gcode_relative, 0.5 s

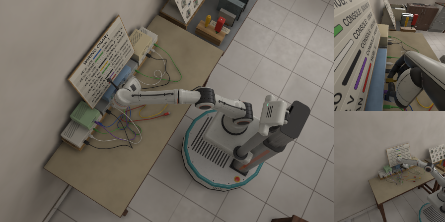R 726 239 116, 48 2 -88, -27 -95 -17, 0, tips 15 51 153, 27 77 156, 9 64 89, -14 61 80, -31 59 73. Base. Camera 186 834 1973, 13 -31 -94, -85 -52 6

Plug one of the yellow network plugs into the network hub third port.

G91 G1 X2.7 Y-1.2 Z1.2 A1.5 B0.9 C4.3 S0.0
